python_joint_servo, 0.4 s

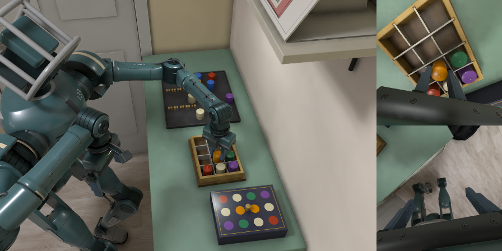R joints 126 45 -91 121 -56 97 -102, 319 -150 1093, 0 0 -100, 0 -100 0, 110. L joints 81 31 -80 74 81 -94 115, 557 181 889, 0 0 -100, 95 -30 0, 33. Torso joints 342. Base. Camera 712 -618 1865, -22 66 -71, 95 30 -1
right.servo_j([2.191, 0.791, -1.593, 2.111, -0.978, 1.699, -1.787])
right.gripper.move(0.110)
left.servo_j([1.422, 0.534, -1.388, 1.298, 1.418, -1.641, 2.009])
left.gripper.move(0.033)
torso.move(0.342)
base.move(0.000, 0.000, 0.000)

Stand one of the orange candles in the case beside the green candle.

right.servo_j([2.190, 0.791, -1.594, 2.111, -0.979, 1.698, -1.787])
left.servo_j([1.410, 0.534, -1.413, 1.293, 1.417, -1.606, 2.008])
left.gripper.move(0.048)
